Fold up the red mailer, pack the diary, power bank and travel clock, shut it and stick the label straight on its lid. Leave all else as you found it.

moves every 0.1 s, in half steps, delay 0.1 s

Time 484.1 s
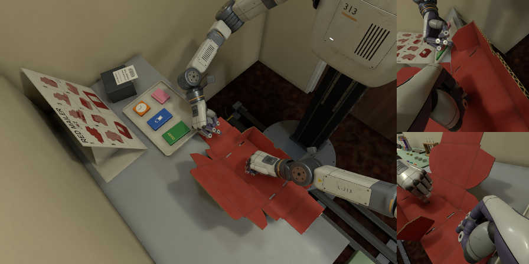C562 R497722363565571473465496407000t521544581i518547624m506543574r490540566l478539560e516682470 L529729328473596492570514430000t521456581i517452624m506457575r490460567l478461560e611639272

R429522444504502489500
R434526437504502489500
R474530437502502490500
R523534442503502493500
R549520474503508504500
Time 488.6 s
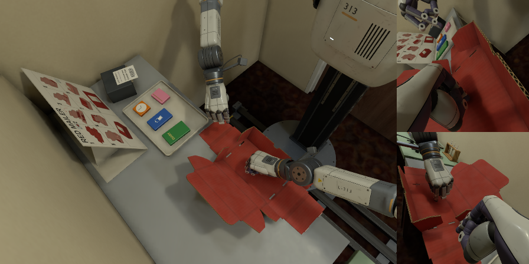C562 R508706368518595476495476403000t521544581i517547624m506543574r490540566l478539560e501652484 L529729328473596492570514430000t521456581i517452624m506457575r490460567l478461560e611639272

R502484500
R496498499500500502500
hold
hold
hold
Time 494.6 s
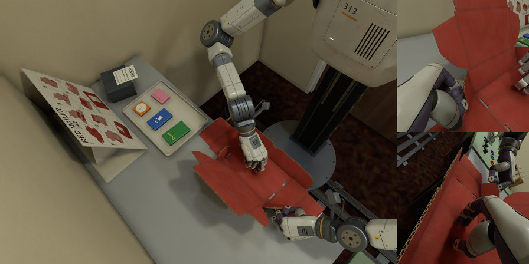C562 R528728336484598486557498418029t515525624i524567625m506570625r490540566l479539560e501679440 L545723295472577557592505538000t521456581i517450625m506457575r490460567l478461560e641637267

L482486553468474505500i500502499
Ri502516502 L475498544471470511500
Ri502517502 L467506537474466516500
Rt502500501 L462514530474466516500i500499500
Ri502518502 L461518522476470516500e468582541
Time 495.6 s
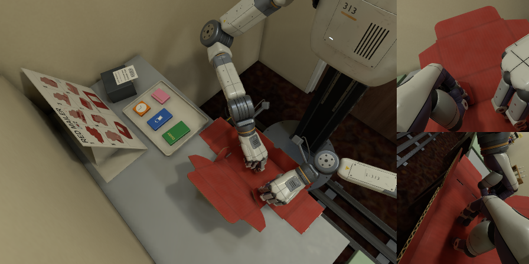C562 R528728336485598486558497418029t515525624i523568625m506570625r490540566l479539560e501679440 L532724308444583502564542565000t521457581i518455624m506457575r490460567l478461560e646673284

hold
Li499495502
Rt502498500i503520501
Ri503521501 Li499495502
Rt502497501 Li499496501
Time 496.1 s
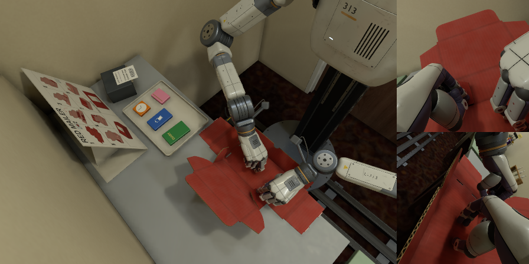C562 R528728336485598485558497418029t515525624i524568625m506570625r490540566l479539560e501679441 L532725308444583501563542565000t521456581i517452625m506457575r490460567l478461560e645674285

hold
L503500495506504497500
Ri502518502 L519488489517516491500
Rt501496501 L534480483524526486500
Ri502517502 L540482473524528486500
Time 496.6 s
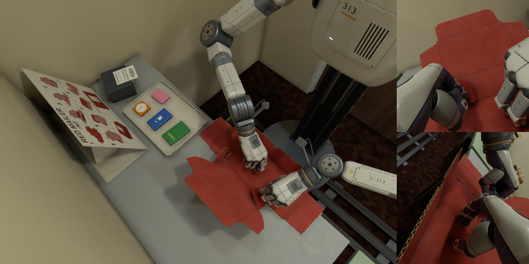C562 R528728336484598486558497418030t515525624i524571625m506570625r490540566l479539560e501679440 L535723308448584512570535562000t521456581i517449625m506457575r490460567l478461560e647671282

Rt501496501 L539486464521522491500
Rt501496501 L534496458i500501500
L528504457504504497500i501504499
Ri503517502 L518512459i501503499
L509514464e510488496
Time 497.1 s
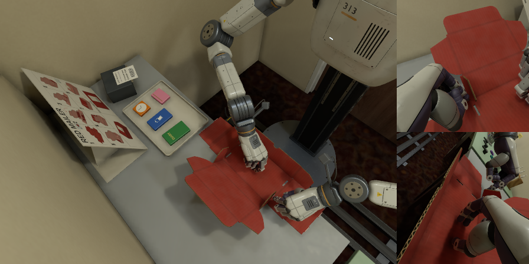C562 R528728336485598486558497418030t515525625i524570625m506570625r490540566l479539560e501679440 L545721299455585527579524556000t521456581i517451625m506457575r490460567l478461560e658656276

Rt501495500 Le502494498
L499504492
Li500501500
hold
Li499500500
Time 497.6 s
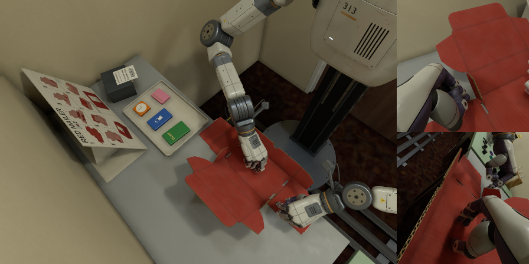C562 R528728336485598485558496418033t515522624i524570626m506570625r490540566l479539560e501679441 L545722296455585528579524556000t521456581i518452625m506457575r490460567l478461560e659655275

Rt501499500
L497504496
hold
Rt500500501
Rt500502500i501505501m500499500
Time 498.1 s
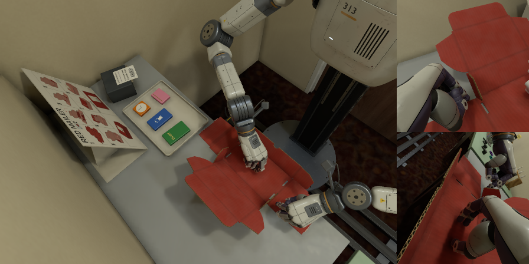C562 R528728336485598485558496418033t515522624i524570626m506570625r490540566l479539560e501679441 L545722296455585527579524556000t521456581i517452625m506457575r490460567l478461560e659655275

Rt500507499i500498499m500497499r500500499l500500498
Rt500509498i500496499m500496499r500500497l501500497 L501504496
Rt501509498 L529504493497498507500
Rt501508499i500496500r500500497l501501497 L564504494494496515500
Rt501503500i500499501r500500497 L585506499495496519500
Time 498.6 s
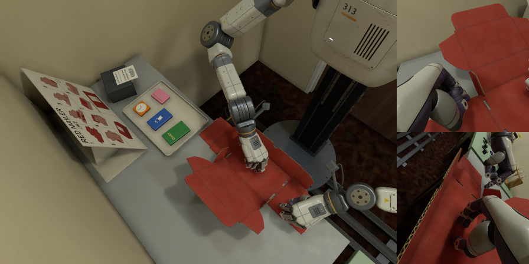C562 R528728335485598485558496418022t515529623i523566624m506566624r490540563l479539557e501680440 L550722295452584526578527556000t521456581i517452625m506457575r490460567l478461560e662655276

Rt500499501i500500501m500501501r500500497l500500498 L582506506495498519500e593508552
Ri500501501r500501498l500501498 L575508513495496519500e581506552
Rt501497501i501502501m500502501l500501499 L570510532493496521500e571506552
Rt501496501m500502500r500501501l500500501 L568512550493496521500e555502544
Rl500499502 L569514564493496521500e542500536
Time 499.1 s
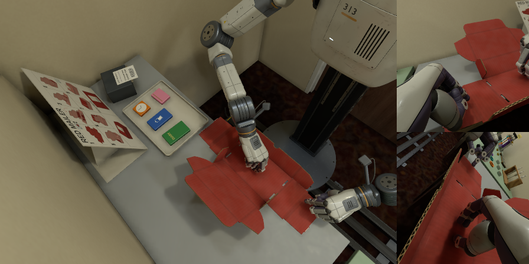C562 R528728335485598485557496418021t515531623i523566624m506567625r490541560l479541554e501680440 L571724300437575519570544557000t521456581i517452625m506457575r490460567l478461560e686657290

Rt500495501r500500503l500499502 L557516568493496523500e527510530
Ri501502501l500500502 L508524566495498519500
L460530553498500512500
Rt500495501r500500502l501500502 L441512511506510497500
L445486474513522482500
